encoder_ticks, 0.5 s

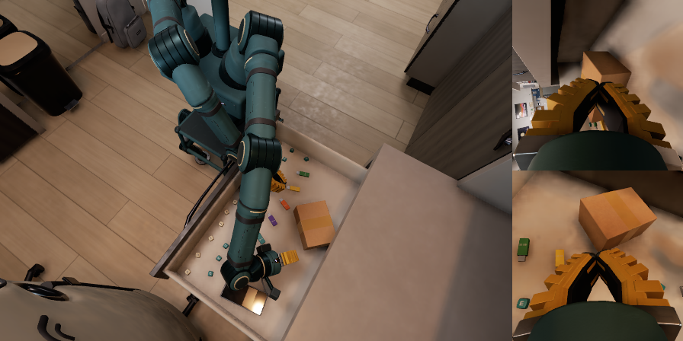R joints -48 88 8 89 137 30 -28, 287 430 128, -7 84 -54, 89 30 34, 0. L joints 33 81 0 46 106 -94 52, 473 581 112, -70 59 -40, 29 -29 -91, 0. Torso joints 14. Camera 639 516 974, -37 -20 -90, -54 84 4
1501,3054,2137,3060,3604,2385,1732,0,2424,2965,2047,2572,3251,983,2636,0,14

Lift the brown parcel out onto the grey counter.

1471,3125,2148,2963,3611,2361,1745,0,2458,3020,2038,2488,3236,1009,2599,0,14
